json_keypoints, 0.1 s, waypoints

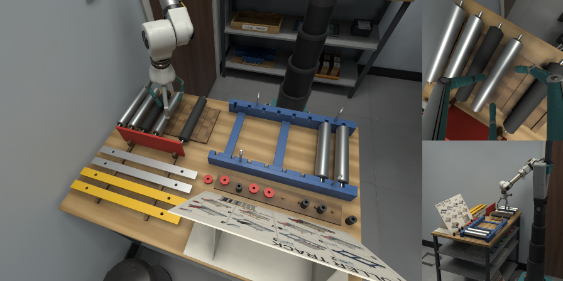R 489 -482 66, 0 -17 -99, 1 99 -17, 84, tips 0 -25 200, 52 30 199, -52 30 199. Base. Camera 983 -86 683, -52 -24 -82, -32 95 -7
{"arm": {"points": [489.0, -461.1, 183.9, 488.8, -532.8, 74.6, 489.4, -430.4, 56.8], "thumb": [0.0, -24.8, 199.9], "index": [52.0, 30.2, 199.5], "middle": [-52.1, 30.2, 199.5]}, "base": [0.0, 0.0, 0.000]}

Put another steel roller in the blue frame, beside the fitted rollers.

{"arm": {"points": [491.1, -465.5, 158.3, 490.5, -536.1, 48.1, 491.2, -433.1, 31.6], "thumb": [0.0, -24.7, 199.9], "index": [52.2, 30.5, 199.5], "middle": [-52.4, 30.4, 199.5]}, "base": [-0.2, 0.5, 0.000]}
